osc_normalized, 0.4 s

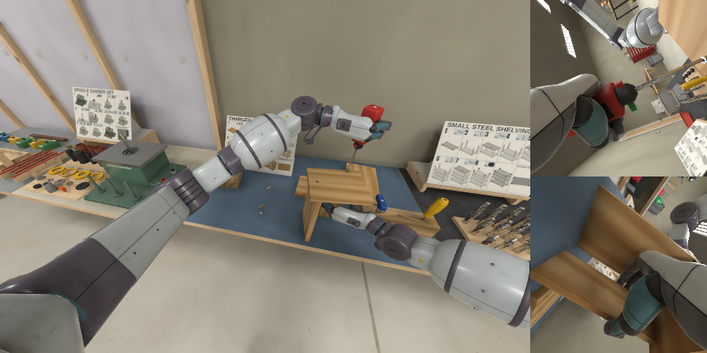R 745 -149 923, 97 24 0, -24 97 -1, 74, tips 21 8 154, 29 102 155, 6 103 154. L 787 -229 1199, 49 -87 -6, 86 49 -12, 0, tips 13 -56 141, 27 -38 131, 8 -43 97. Base. Head 13 41. Camera 203 19 1442, 74 17 -66, 22 -98 0

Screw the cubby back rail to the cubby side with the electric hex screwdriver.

[0.000, 0.000, 0.000, 0.000, 0.000, 0.000, 0.00, 0.000, 0.000, 0.000, 0.000, 0.000, 0.000, 0.000, 0.000, 0.000, 0.001, -0.009, 0.009, -0.006, -0.002, 0.000, 1.00, 0.000, 0.000, 0.000, 0.000, 0.000, 0.000, 0.000, 0.000, 0.000, 0.000, 0.000, 0.000, 0.000, 0.000]
